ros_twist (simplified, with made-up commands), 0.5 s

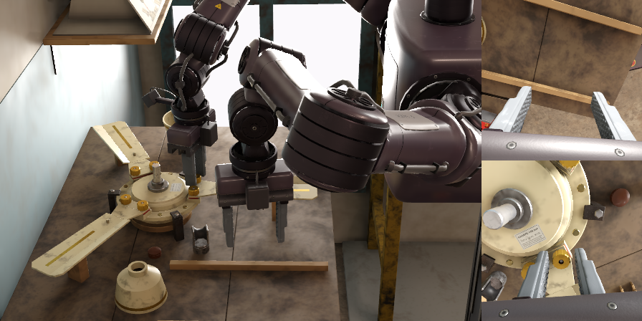R 473 -115 78, 0 -1 -100, -35 -94 1, 29. L 347 170 143, 0 -1 -100, -98 -18 0, 67. Base. Camera 290 1168 861, 6 -86 -50, -100 -6 -3

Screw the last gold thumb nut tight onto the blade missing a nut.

right_twist: {linear: {x: -0.001, y: 0.000, z: 0.000}, angular: {x: 0.01, y: 0.01, z: 1.95}}
right_gripper: {position: 0.029}
left_twist: {linear: {x: 0.000, y: 0.000, z: 0.000}, angular: {x: 0.00, y: 0.00, z: 0.00}}
left_gripper: {position: 0.067}
cmd_vel: {linear: {x: 0.000, y: 0.000}, angular: {z: 0.000}}
